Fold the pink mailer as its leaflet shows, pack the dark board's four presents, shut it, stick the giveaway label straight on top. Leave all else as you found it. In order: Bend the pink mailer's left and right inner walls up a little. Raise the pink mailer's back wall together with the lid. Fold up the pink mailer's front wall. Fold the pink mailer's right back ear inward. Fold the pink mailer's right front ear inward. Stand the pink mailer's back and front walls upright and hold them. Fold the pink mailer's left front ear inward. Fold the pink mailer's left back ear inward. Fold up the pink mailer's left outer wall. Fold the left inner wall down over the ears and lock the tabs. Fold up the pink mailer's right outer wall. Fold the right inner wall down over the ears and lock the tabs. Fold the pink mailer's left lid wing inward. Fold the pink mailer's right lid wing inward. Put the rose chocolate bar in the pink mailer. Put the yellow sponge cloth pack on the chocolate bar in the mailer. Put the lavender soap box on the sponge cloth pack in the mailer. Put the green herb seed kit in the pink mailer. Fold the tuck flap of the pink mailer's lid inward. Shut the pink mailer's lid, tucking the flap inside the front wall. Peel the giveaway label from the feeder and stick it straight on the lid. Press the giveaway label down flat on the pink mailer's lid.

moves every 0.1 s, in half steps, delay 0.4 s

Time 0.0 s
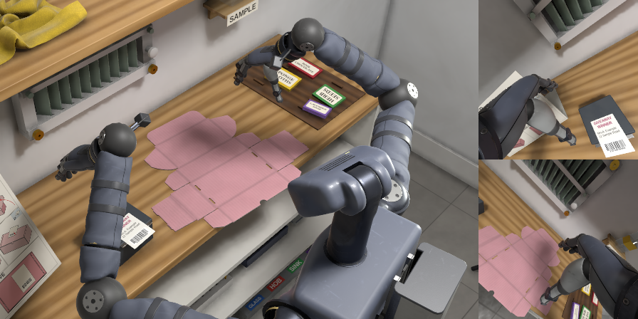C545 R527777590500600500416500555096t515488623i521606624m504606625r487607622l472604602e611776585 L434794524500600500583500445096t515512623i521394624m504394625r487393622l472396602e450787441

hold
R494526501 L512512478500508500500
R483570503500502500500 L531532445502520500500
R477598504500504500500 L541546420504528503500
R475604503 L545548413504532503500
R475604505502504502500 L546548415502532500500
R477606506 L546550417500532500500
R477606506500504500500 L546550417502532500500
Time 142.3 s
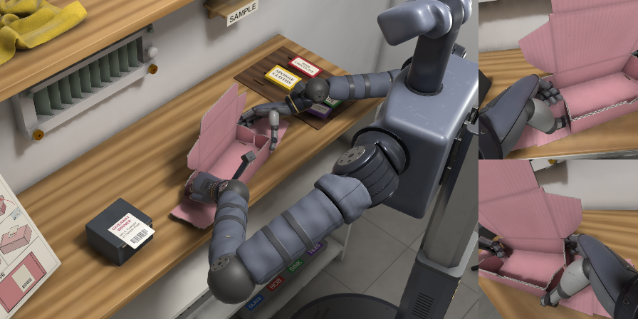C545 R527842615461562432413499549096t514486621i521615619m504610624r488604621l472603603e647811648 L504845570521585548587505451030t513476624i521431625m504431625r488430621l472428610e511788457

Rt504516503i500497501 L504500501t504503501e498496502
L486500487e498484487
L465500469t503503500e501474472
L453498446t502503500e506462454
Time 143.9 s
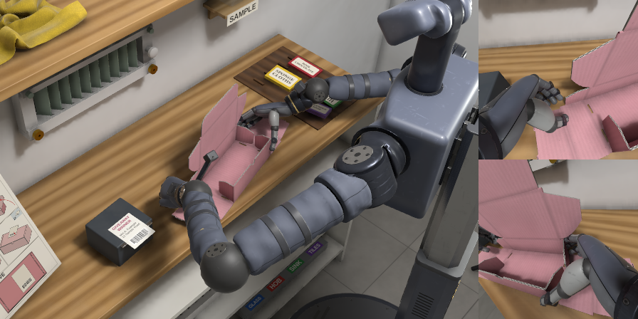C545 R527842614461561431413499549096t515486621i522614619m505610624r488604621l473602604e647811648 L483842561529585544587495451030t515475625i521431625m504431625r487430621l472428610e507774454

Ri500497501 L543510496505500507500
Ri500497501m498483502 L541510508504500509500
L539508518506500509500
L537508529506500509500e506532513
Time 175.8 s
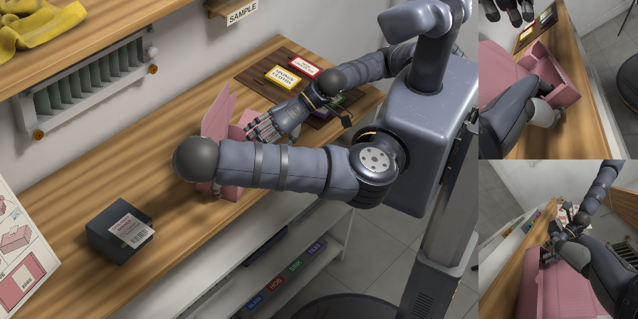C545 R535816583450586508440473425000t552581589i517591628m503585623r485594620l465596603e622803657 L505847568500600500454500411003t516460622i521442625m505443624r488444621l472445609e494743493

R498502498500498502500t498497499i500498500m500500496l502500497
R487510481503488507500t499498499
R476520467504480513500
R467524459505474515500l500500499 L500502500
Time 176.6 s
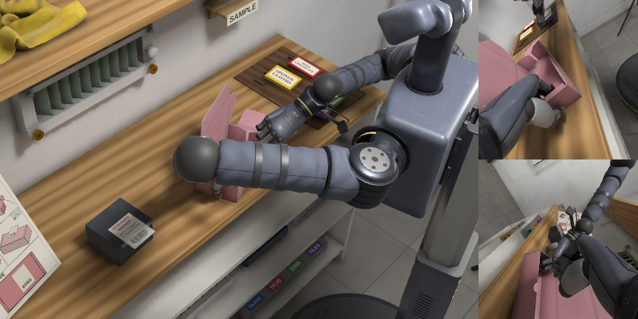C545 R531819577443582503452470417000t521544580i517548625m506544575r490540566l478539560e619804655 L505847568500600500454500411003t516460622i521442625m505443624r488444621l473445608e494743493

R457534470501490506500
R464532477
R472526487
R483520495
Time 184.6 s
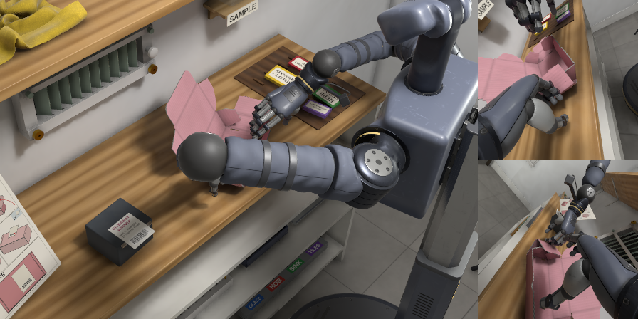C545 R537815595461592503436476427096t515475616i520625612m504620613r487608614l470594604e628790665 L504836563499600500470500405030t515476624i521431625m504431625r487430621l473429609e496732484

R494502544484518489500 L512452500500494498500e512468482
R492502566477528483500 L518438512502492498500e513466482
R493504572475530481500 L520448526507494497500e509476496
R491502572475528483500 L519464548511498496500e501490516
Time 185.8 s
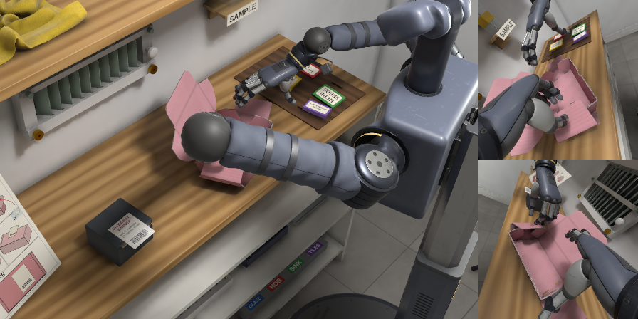C545 R535816621482597482409476466096t516464606i521630607m504630608r488631604l470623585e639783669 L512821583503599509474510404030t515476624i521431625m504431625r487430621l473429609e497726494

R485520550476524485500 L512572545487500504500
R482532539476520487500 L510586534487500504500
R478546530475516491500 L506592521
R473558523474514495500 L502578509
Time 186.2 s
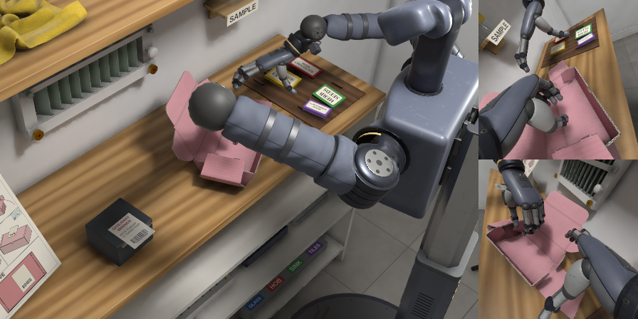C545 R534817636488593466402484491096t516464606i521630607m504630608r488631604l470623585e642781669 L516824600502600508474508404030t515476624i521431625m504431625r487430621l473429609e500726514

R467568514474512497500 L500546500
R461570511474508497500 L498520498
R457570510472506495500 L500512498
R464554508478504496500 L500514498
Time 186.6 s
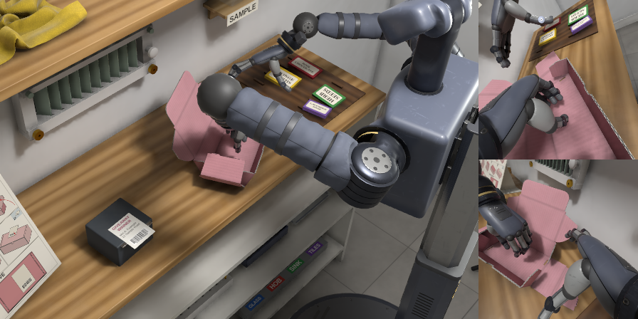C545 R530824645490586450401493508096t516464606i521630607m504630608r488631604l470623585e639783668 L519842607501600499474500404030t515476624i521431625m504431625r487430621l473429609e503736530

R481528503 Lt500496500i500501500m500501500
Lt501489498i500504499m500502499
Lt502481496i500508499m500504499
Lt502481495i500508498m500504499
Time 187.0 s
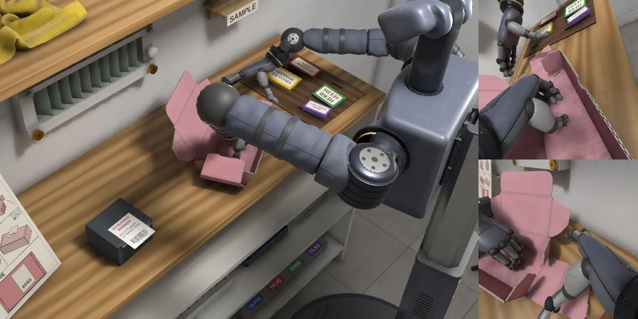C545 R523838647489575434401499515096t516464606i521630607m504630608r488631604l470623585e629794663 L519848608500600500474500403030t515476624i521431625m504431625r487430621l473429609e503741532

Lt501485496
Lt499513503i500493502m500495502
R498500502 Li500490503m500493503
R496500501 Lt499515504i500488504m500491503
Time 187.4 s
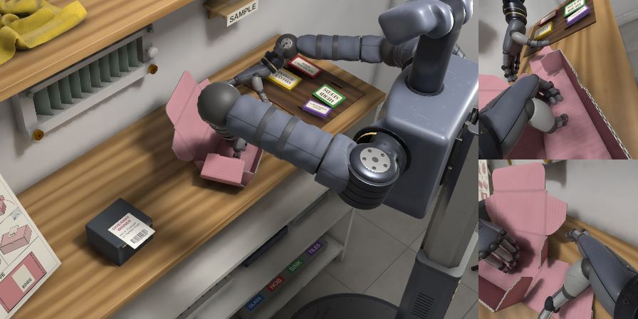C545 R520841647489572431401500516096t516464606i521630607m504630608r488631604l470623585e626797662 L518848607500600500474500404024t515473623i521435624m504433624r487430621l473429609e503741532

Lt499512503i500488503m500492503
Lt499511502i500488502m500493502
Lt499511502
R498504500498500500500 Lt499511501i500490501
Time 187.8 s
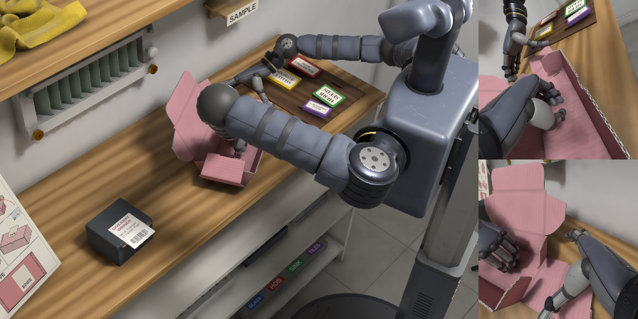C545 R520841647489572432401500516096t516464606i521630607m504630608r488631604l470623585e627797662 L519848608500600501474501403015t516466622i521437624m504435624r487430621l473429609e502742532

R492512486488494500500 Lt499511501i500491501
R487522473479490502500 Li500493501
R487522469481490503500
R493516472487494502500 Li500495501
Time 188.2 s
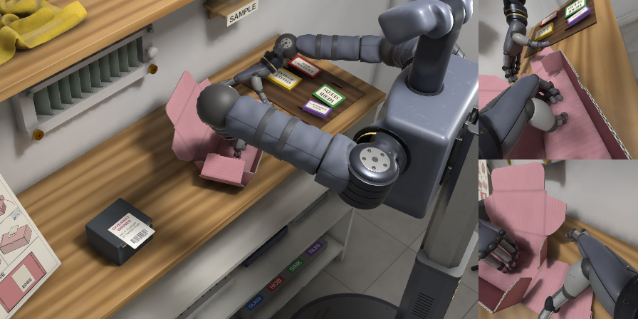C545 R520841647489572432401500516096t516464606i521630607m504630608r488631604l470623585e626797662 L518848608500600501474501403027t516472624i521431625m504430625r487430621l473429609e502742532

R498508469492496500500 Lt499506501m500498501
R503504464
R510500467500500500500 Lt499504501i500496501
R517500473e527496509 Lm500499501
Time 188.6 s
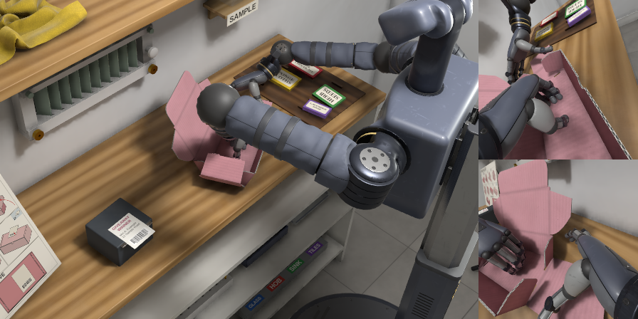C545 R518844642492564424401500511096t516464606i521630607m504630608r488631604l470623585e622801658 L518848608500600501474501403034t515477624i521429625m504429625r487430621l473429609e502742532

R522502478500504500500 Lt499503501i500497501
R526502480500508500500i501499500
R518502481500516500500 Lt499501501
R507500483500522500500i501497502 Li501497500m500499500
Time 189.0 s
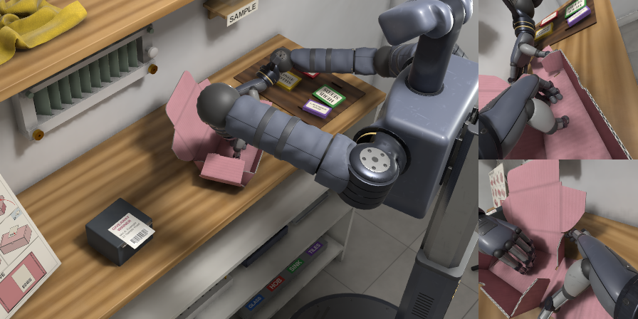C545 R519845635493561421400500509096t516464606i521630607m504630608r488631604l470623585e623803657 L518848608500600501474501403035t515479624i521429626m504429626r487430621l473429609e502742532

R502500488498516500500 Lt499500501
Ri501497502 Li501498500
L500516498500500500500t499500500m500501500
Lt499499500i499503500
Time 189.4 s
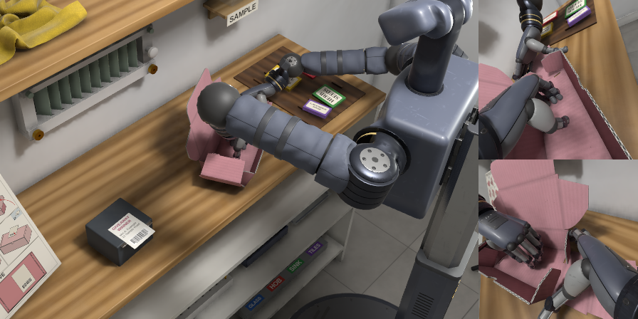C545 R524845631487562422401500516096t516464606i521631606m504630608r488631604l470623585e632802658 L519848608500600500474500403034t515479625i521429626m504430626r487430621l473429609e503742532

Ri500497503
Rt499503504i500498502m500496504r500496504l502496505 Lt499497499i499503499m500501499
R496500501t499511509i500499501m500488510r500488510l502489511 Lt500496499i499504499
R494498501t500512509m500487510r500488510l502489511
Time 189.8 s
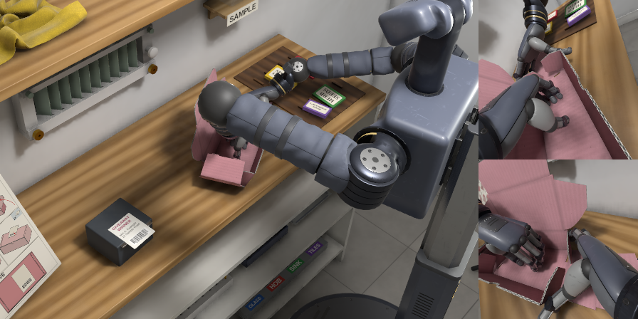C545 R524844629481561423403500524096t516464606i521631606m504630608r488631604l470623585e635801659 L519848608500600500474500403036t515479625i522427626m504429626r487430621l473429609e503741533

R491496502t500510507m500487509r500487509l501488510 Lt500495499i500502500
R491498502m500500499r500487508l500495504
R492498500t501502502i500497502m501497500r500502499l500506495 Lt500494499
R492496500t501503500i500494504m501496500 Lt500493499
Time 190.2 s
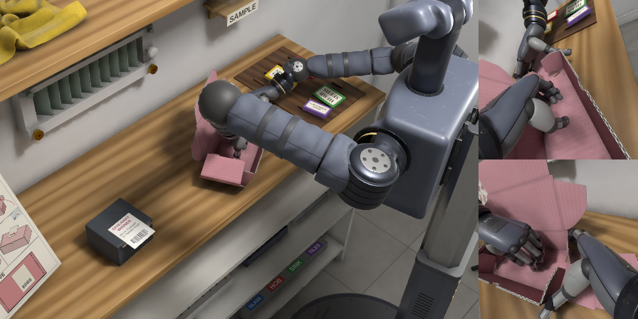C545 R524844630481561423403500523096t515467610i521631606m504626613r488626609l471618591e634801659 L519848608500600500474500403033t514479625i521430625m504431625r487430621l473429609e503741533

R491496502500502498500t501508502i499492504m501493502
R493496503i500495503 Lt500492499
R495496503t501512505i500493505m501491504r500496502l500496503
Rr500496502 Lt500491499
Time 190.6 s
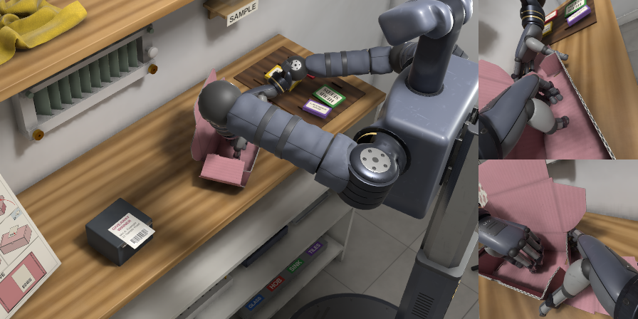C545 R523844630482561423403500523096t514475616i521629607m503621617r487613618l472610598e633801659 L519848608500600500474500403033t515479624i521431625m504431625r487430621l473429609e503741533

Ri501495504m500492503l500496503
Rt502508503i501496502m500492502r500497501l500498502 Lt501492499i501501500
Ri501497502m500492503l500498502
Rt502508503m500492503 Lt501495500
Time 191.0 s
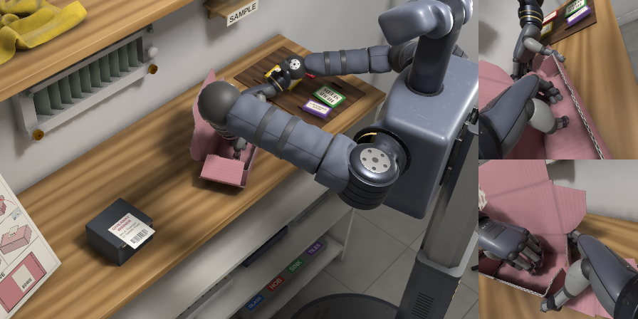C545 R522843630481561423403501524096t514480617i520622612m504616618r488619615l472615594e633801659 L519848608500600500474500403032t515478624i521431625m504431625r487430621l473429609e503741532

Rt502508503i500497502m500491503l500498502 Lt500497500
Rt502509503i500497502m500490503l500498502 Lt500499500
Rt502510503i500497502
Rt501511503i501497502m501489503l500498501 Lt500501500
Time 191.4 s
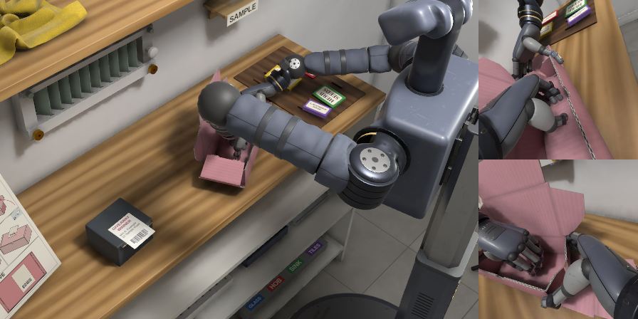C545 R522843631481561423403501524096t514485620i521618615m503613621r488614617l472611597e633801659 L518848608500600500474500403027t515473624i521431625m504431625r487430621l473429609e503741532

Rt501512503l500498501 Lt500502501i499500501
Rm500489503l500498501 Lt500502501
Rt502512503i500499501m500488503l500499501 Lt500503501
Rt502512503l500499501
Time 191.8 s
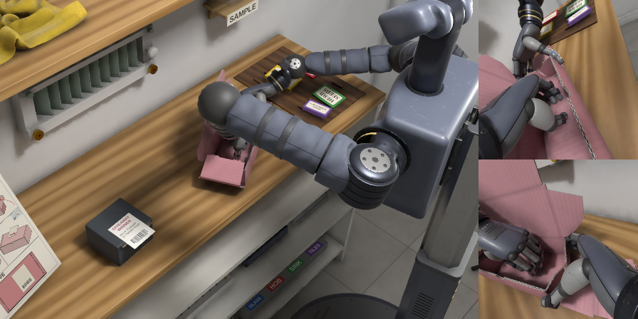C545 R522842631481561423403500524096t514486620i520615617m503611622r488614617l472608600e633801659 L518848608500600500474500403026t515471624i522431625m504431625r487430621l473429609e503741532

Rt502513503i500499501m500487503 Lt501504500i500498500
Li500497500
Rt502514503m500487503l500499501 Lt501505500
Lt501505501
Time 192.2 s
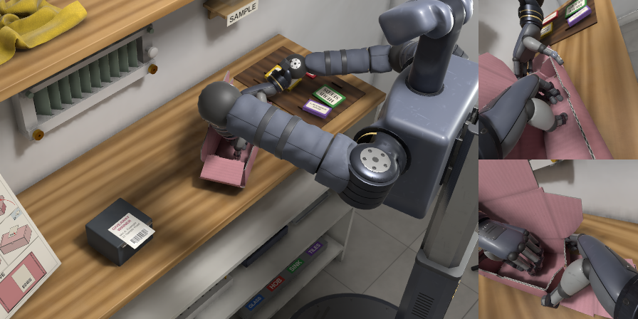C545 R522842631481561423403500525096t514487621i521613618m504611623r488614617l472606601e633801659 L519848608500600501474501403026t514472624i521433626m504431625r487430621l473429609e503741532

Li500496501
Lt502506502
Li501495501
Lt502507502
Li501495501
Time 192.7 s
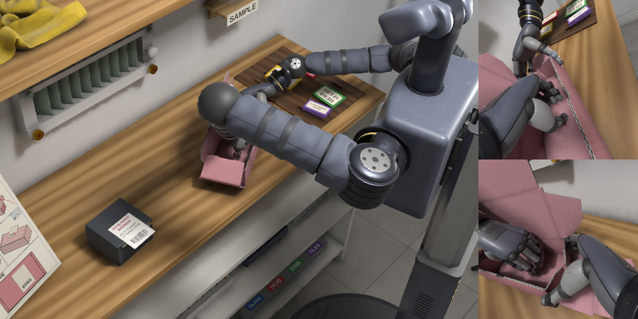C545 R522842631481561423403500524096t514487621i521613619m504611624r488614617l472605602e633801659 L519848608500600501474501403027t514473623i521433625m504431625r487430621l473429609e503742532

Ri501499501m500485503 Lt501508502
L500500492t502515501i500489500m500494500r500494500l500493500
L500474492t502517500i500488500
R498504498 L497446495t501514500i500492500
R503504496t499514502i500499500 L498430498t499500500i500501500
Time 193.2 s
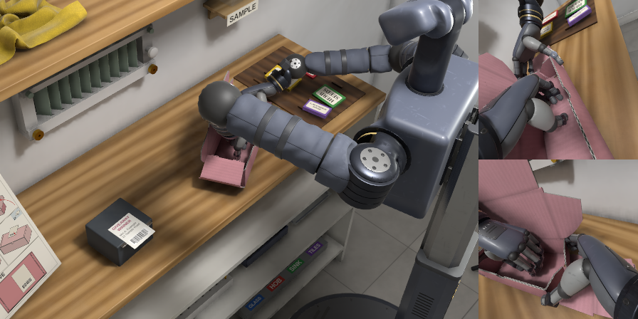C545 R522842631481561423403500524096t514487622i521614619m504611624r488614617l472604603e633801659 L519848608500600500474500403027t515473624i521431625m504431625r487430621l473429609e503741532

R506504491500504500500 L501432492500502500500t498494500i499505500e499454473
R508504487500506500500 L503438486500506500500e496462467
R509504483500508498500t497513502m499483502 L498446477500508498500t499496499e492470456
R512504478500510498500 L496454467502510498500i500501500e484482442
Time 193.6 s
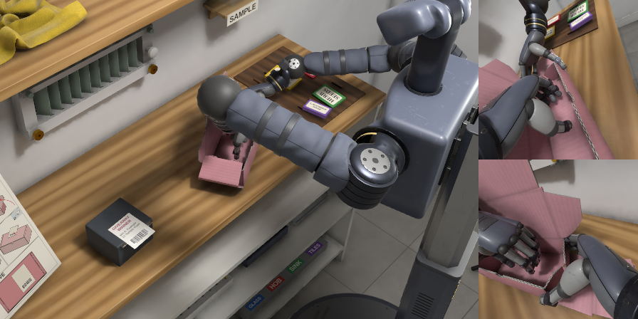C545 R521842630481561423403500524096t516488622i522614619m504611624r488614617l472604603e633801659 L518840607500600500474500403052t517489625i522420626m504425625r487425621l473422609e503736531

R515502474500512498500 L492462454507510497500
R516502470498512498500 L489468439511512496500
R516504468498512498500 L481476427513512494500
R516504466500512498500 L475482418513512494500
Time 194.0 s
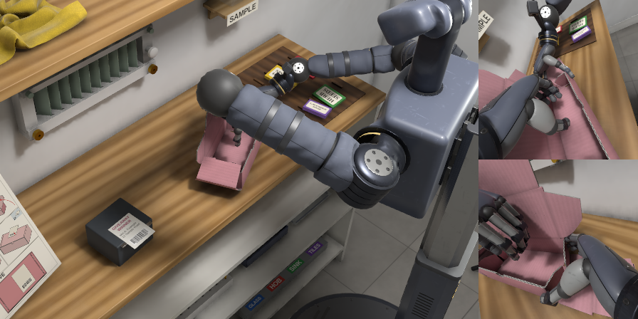C545 R523842628477562425404499529096t516489622i521615618m504612624r488614617l472604603e635800660 L518828604500600500470501405043t515483625i521425626m504425625r487424621l473422609e503727524

R516504466500512498500 L471490415513508494500
R514504468498512498500e516512491 L469498417514506492500
R513502472498510498500e517518485 L467504425514504492500
R510502478498508498500e516524481 L466508431511502494500
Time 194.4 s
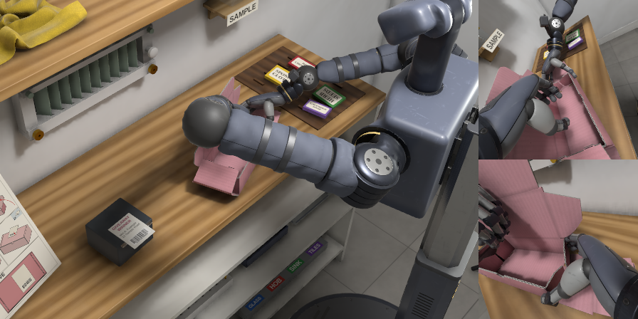C545 R526842621469562428408499539096t515489622i521615618m504612624r488614617l472604603e640797661 L515821588504599510461511409043t515482624i521425626m504425625r487424621l473422609e496732497

R507502483498508498500e513522482 L470512444511498496500
R504502491e508516487 L476520455511494494500
R503502496500502498500e505510493 L480532464511492494500
Re501504496 L482544468514488492500
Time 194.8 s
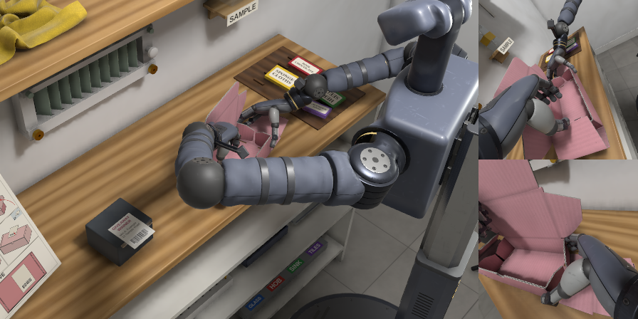C545 R528842616464561430411500546096t515489622i521615618m504612624r488614617l472604603e644800658 L508821572509598520459521411043t515482624i521425626m504425625r487424621l473422609e497745472

L486540477511488494500
L494522489507494497500
hold
hold
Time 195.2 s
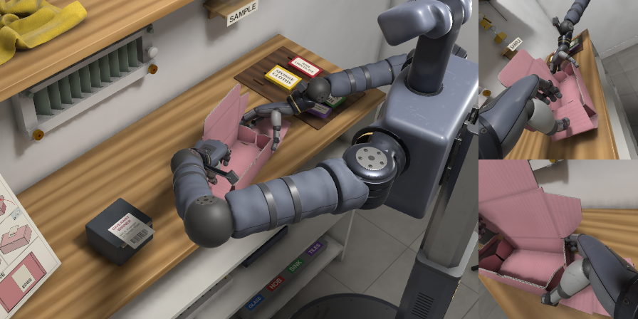C545 R529842615462562431412500548096t515489622i521615618m504612624r488614617l472604603e646803656 L503827564512595529465531412043t515482624i521425626m504425625r487424621l473422609e501755460

hold
L494506491513496496500
R500502500 L488514479526492491500
L484520475532492490500
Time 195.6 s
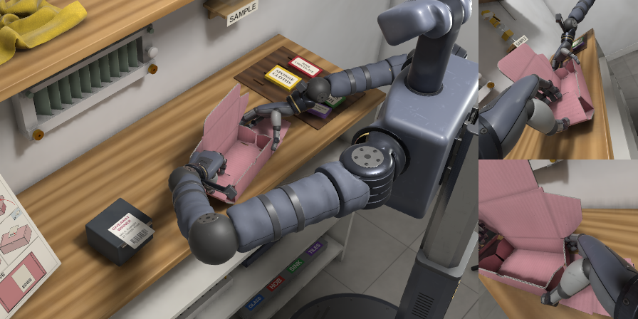C545 R529842615462562431412500548096t515489622i521615618m504612624r488614617l472604603e646803656 L503830563512594532468535412043t515482624i521425626m504425625r487424621l473422609e502759458

L487520481534496490500
R500502500 L494520491534498490500
L498520498532502490500
L502516502532506490500
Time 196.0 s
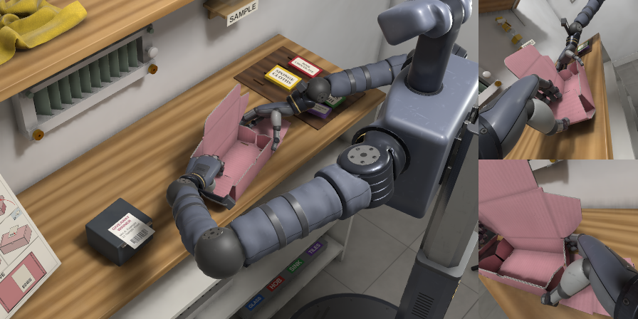C545 R529842615462562431412500548096t515489622i522615618m504612624r488614617l472604603e646803656 L501831561515589544473546416043t515482624i521425626m504425625r487424621l473422609e505764454

L504512509532510490500t500499500
R498502498498500500500 L510510520528514489500
L515506531522516490500t502496501
L521498542507520495500t503493501
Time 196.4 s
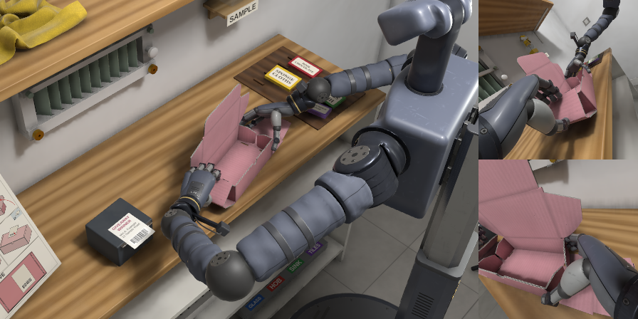C545 R529842615462562431412500548096t514489622i521615618m504612624r488614617l472604603e646803656 L500834559521574564477567429044t515483624i521425626m504425625r487424621l473422609e510777450

Rt503513503i501490504m502488502 L529490554493520503500t504488501
L532488559482518507500t504482500
L531494555480514508500t503475499
L525496541489510506500t503466499
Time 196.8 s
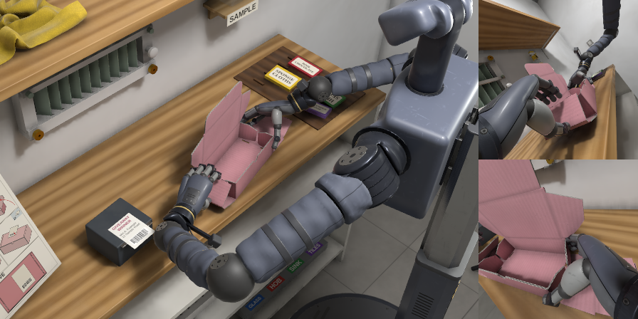C545 R530842616461562432413500549096t512489622i519616618m502613624r488614617l472604603e647802657 L501834561531562573476579443053t512492624i521425626m504425625r487424621l473422609e510784455

Lt502459498
Lt501455496
Lt501451494
Lt501447492
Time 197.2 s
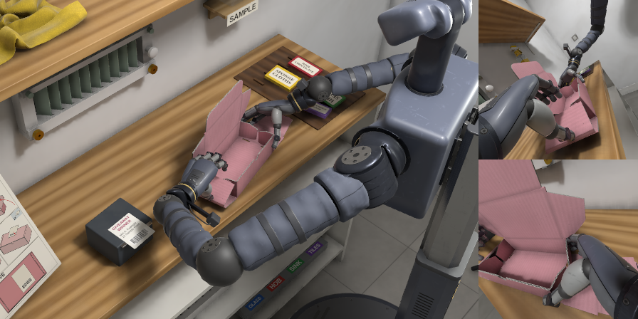C545 R529842617460562432414500550096t511488621i518615618m503612623r488614617l472604603e647802656 L504833568532575558464566434067t516506624i521425626m504425625r487424621l473422609e505779460

Lt501447491
Lt500450490
hold
hold
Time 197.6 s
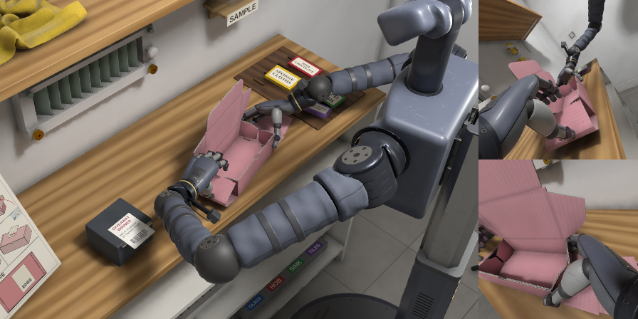C545 R529842618460562432414500550096t511488621i517615618m503612623r488614617l472604603e647802657 L504833568531576557464565433063t517502624i521425626m504425625r487424621l473422609e505778461

L507496497509492496500t500455490
L499494475507480497500
L487492459500474500500t500486497
Rt499515503i500493503m499490502 L481484452491476502500t500519507
